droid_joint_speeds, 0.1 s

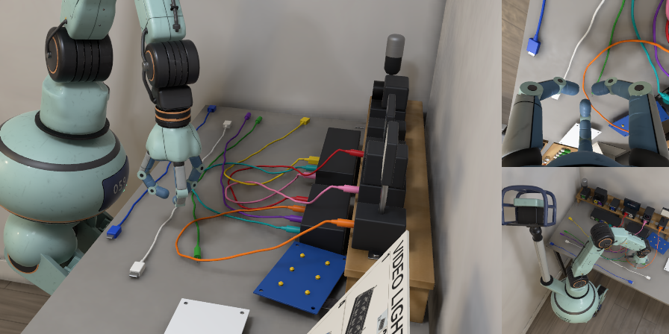R joints 45 14 118 11 41 -54, 276 -290 91, 0 0 -100, 100 1 0, 22, tips 0 -19 133, 16 10 133, -17 10 132. Torso joints 180. Base. Camera 602 -1222 652, -18 88 -45, 98 22 3

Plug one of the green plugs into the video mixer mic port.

[-0.02, 0.09, 0.02, 0.02, -0.11, -0.01, 0.84, 0.000, 0.000, 0.000, 0.000, 0.000, 0.000, 0.000, 0.000, 0.000, 0.000, 0.000, 0.000, 0.00]
